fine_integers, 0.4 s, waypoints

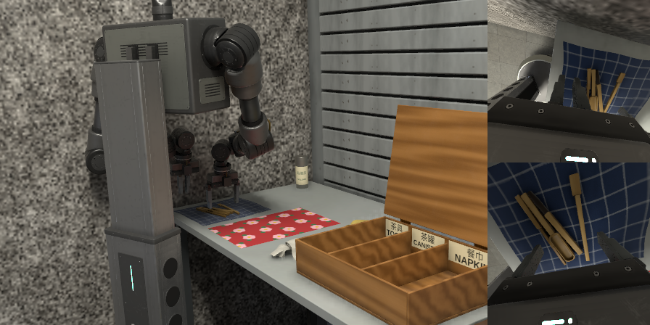R 392 87 41, 4 8 -100, 90 -43 0, 104. L 311 211 96, 6 13 -99, 90 -43 0, 16. Base. Camera -1255 -1229 639, 79 58 -21, 58 -81 -6
39206,8657,4131,-26112,-16561,-1140,10428,31149,21122,9580,-25878,-16340,-1799,1595,0,0,0

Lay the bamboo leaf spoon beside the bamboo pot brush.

38804,8701,4108,-26202,-16623,-865,10428,31134,21094,9590,-25877,-16342,-1807,1594,-3,-1,1
